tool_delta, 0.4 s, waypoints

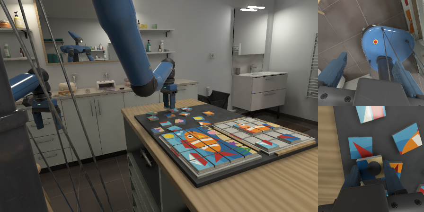R 45 252 974, 0 100 1, 55 1 -84, 47. L -506 262 753, 0 100 0, 97 0 -25, 94. Base. Camera 1172, -1 25 97, 100 6 0

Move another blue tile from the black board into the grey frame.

R563617492501503449489 L500500500 B500500500
